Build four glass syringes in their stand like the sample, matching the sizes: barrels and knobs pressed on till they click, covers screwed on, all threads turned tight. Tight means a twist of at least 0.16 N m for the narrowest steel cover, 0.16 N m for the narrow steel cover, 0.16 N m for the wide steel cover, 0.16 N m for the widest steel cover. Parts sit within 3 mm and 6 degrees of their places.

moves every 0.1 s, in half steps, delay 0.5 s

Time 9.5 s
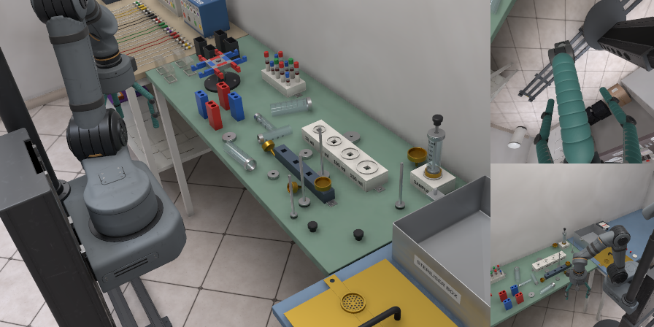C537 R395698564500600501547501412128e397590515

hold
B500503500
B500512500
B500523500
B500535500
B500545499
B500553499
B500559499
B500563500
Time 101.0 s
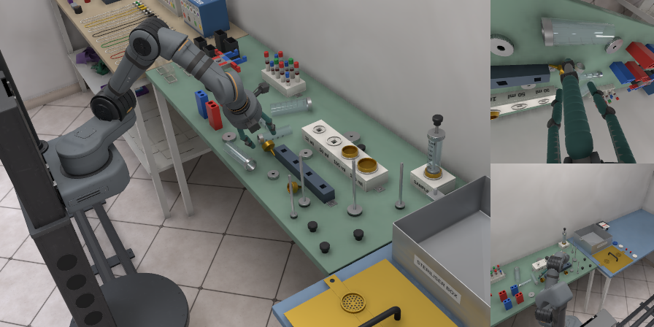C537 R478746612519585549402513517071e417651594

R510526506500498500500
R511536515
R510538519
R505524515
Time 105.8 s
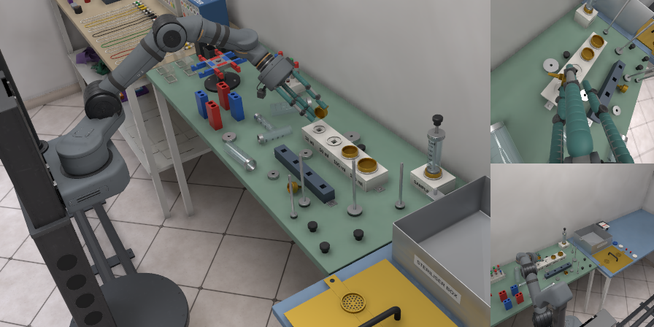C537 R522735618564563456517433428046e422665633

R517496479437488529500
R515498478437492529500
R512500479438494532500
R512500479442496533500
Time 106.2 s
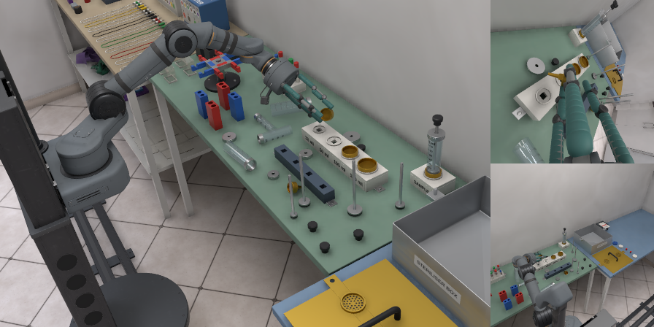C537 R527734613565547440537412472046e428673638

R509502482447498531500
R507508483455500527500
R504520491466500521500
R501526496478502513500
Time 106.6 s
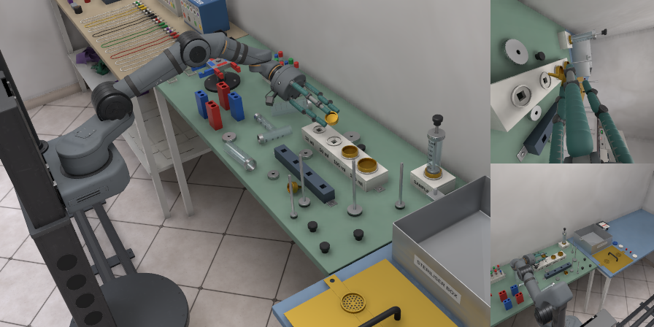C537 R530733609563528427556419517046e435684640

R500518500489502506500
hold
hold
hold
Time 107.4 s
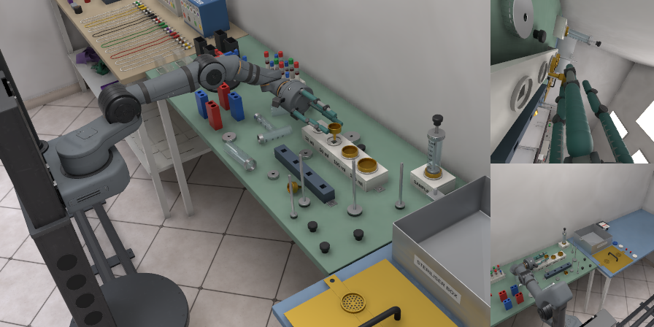C537 R532738605557509419573451546046e443704641

R501540498
R501524498
R499508502
hold
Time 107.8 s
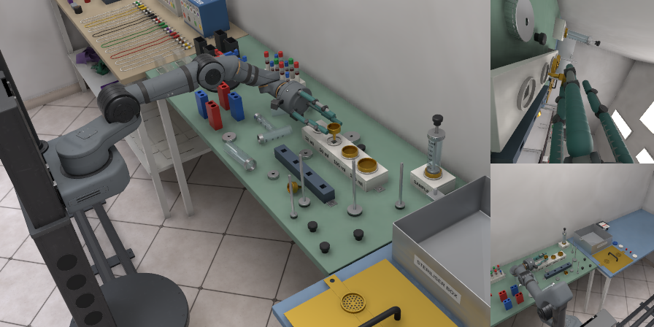C537 R531739606559508420570446546046e442704641

hold
hold
hold
R500500500500500500516
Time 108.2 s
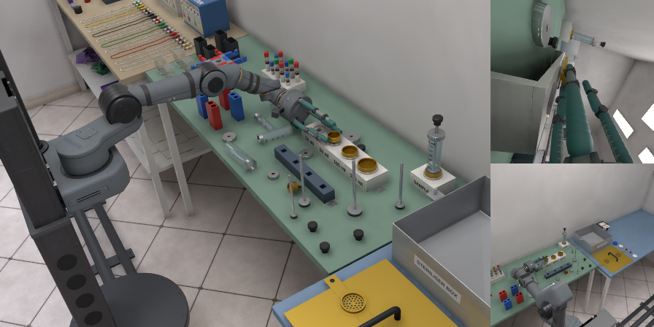C537 R531747606559508419571446546046e443711641

hold
hold
hold
hold
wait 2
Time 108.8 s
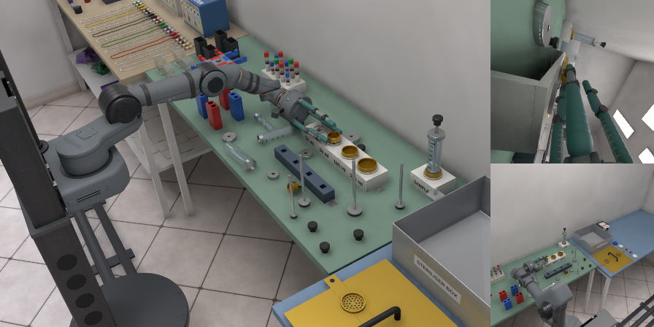C537 R531747606559508419571446546048e443711641

hold
R488498519
R478492534
R483476528
R494466504
R500476494
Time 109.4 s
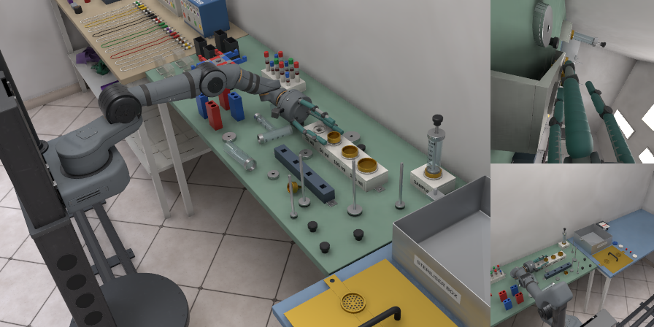C537 R531747606559508419571446546063e443711641

R501492498
hold
hold
R500498500
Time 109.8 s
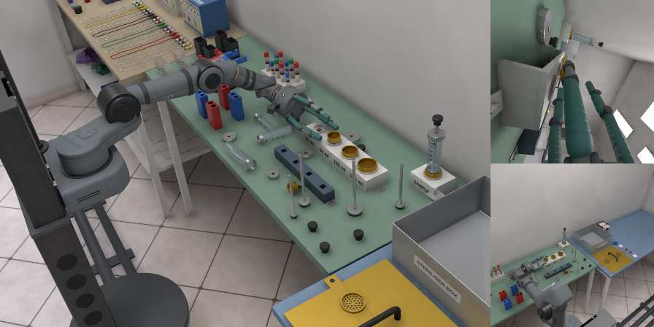C537 R528744611559508420570446546063e441708645

R500492500e497500503
R500478500e497488503
R500464500e497470501
R500456500e499460502
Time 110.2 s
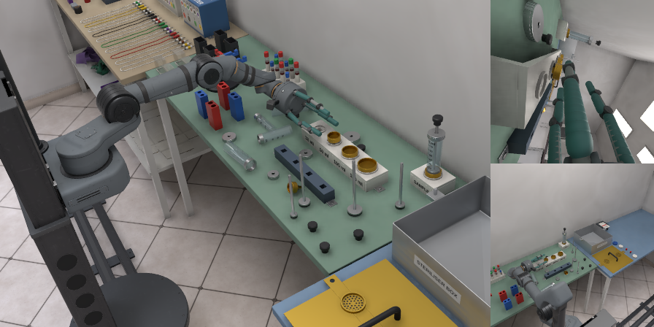C537 R528741610559508419571446546063e441705644

R500454500e502454501
R500454500e502452501
R500454500e502454501
R500456500e500456500
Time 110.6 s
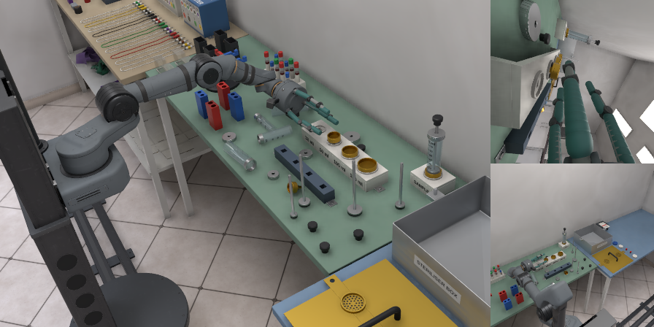C537 R528739610559508419571446546063e440704645

R500458500e502460501
R500462500e502464501
R500466500e502466501
R500462500e502462501
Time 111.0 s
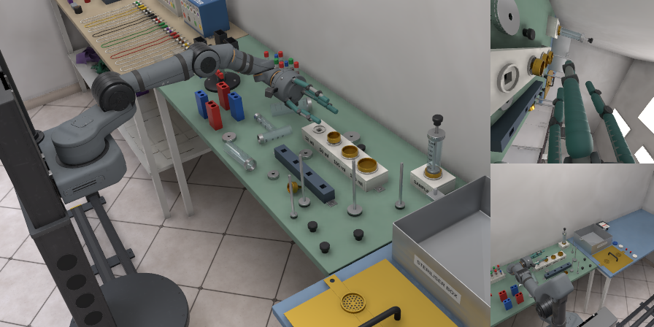C537 R528729610559508419571446546063e440694645

R500460500e502460501
R500468500e502466501
R500484500e503482499
Re502494501
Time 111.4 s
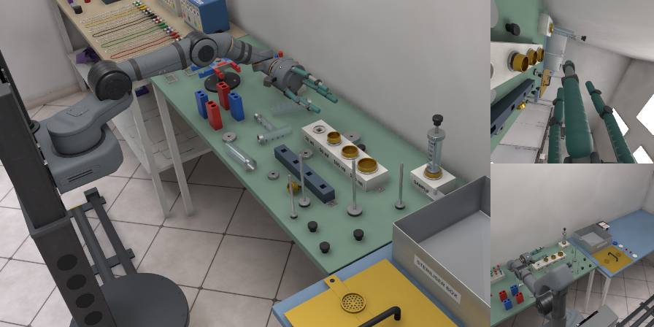C537 R528719610559508419571446546063e440683645

hold
hold
hold
hold
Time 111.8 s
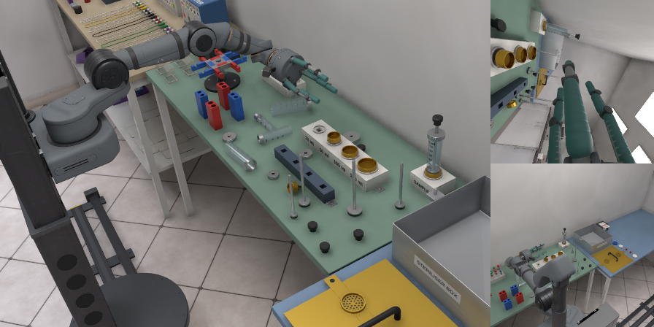C537 R528711610559508419571446546063e440676644

B500496500
B500484500
B500468501
B500454501
B500447501
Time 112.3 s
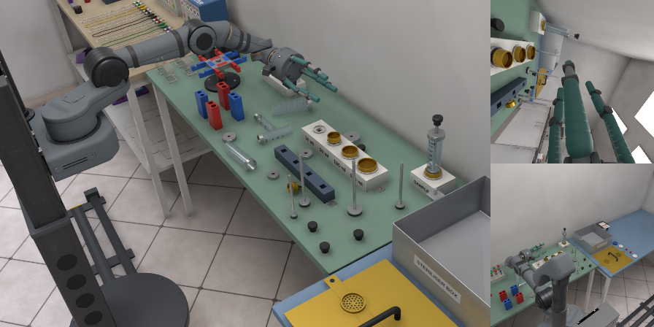C537 R528711610559508419571446546063e440676644

B499446501
B499452501
B500463501
B500479500
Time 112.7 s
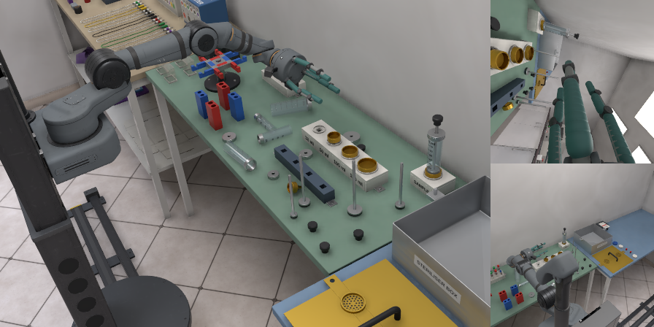C537 R531711606559508420570446546063e443676639

hold
hold
hold
hold
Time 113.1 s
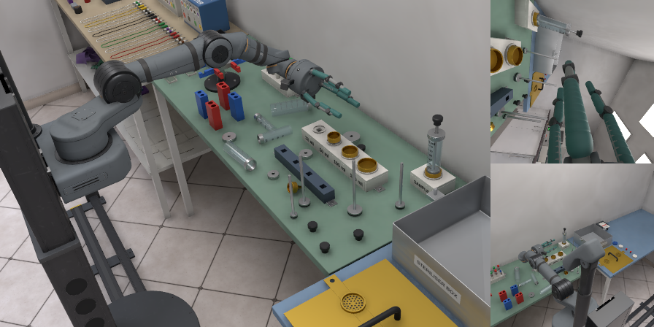C537 R542711585559508420570446546063e454676619

hold
hold
hold
R494508510518500503500
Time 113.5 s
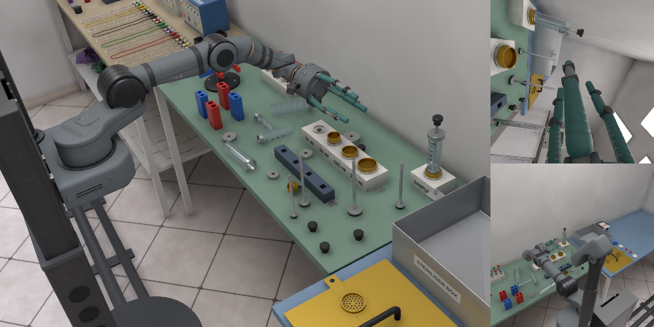C537 R544711581559508420570446546063e456676614

R490520520536502506500
R485526526550504509500
R484536530558504512500
R483538532561506513500
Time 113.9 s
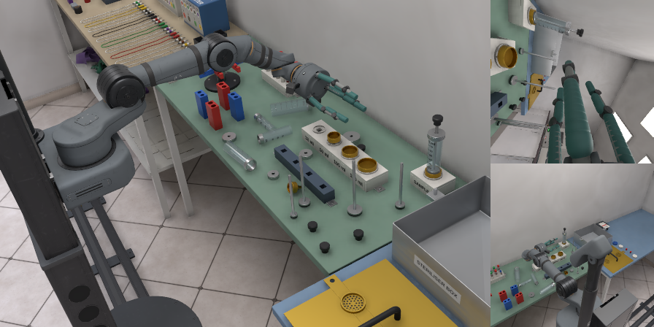C537 R544711581559508420570446546063e456676615

R482540534564510517500
R482540534564514518500
R484542535564516518500
R484542535563518520500
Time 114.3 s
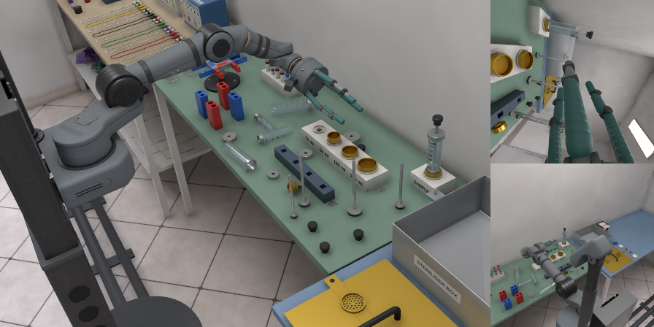C537 R542715584557529423573440532063e454667615

R484540535562518522500
R482540534559520525500
R484538535556520526500
R486536529550518526500
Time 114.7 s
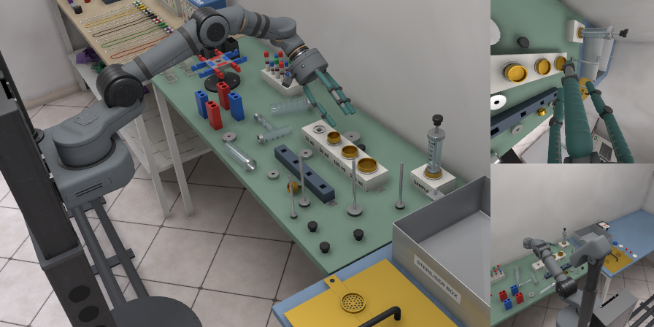C537 R538725593544571445583444495063e456653607

R489534522543516523500
R494536515529512518500
R497536507519508512500
R499526504510504506500
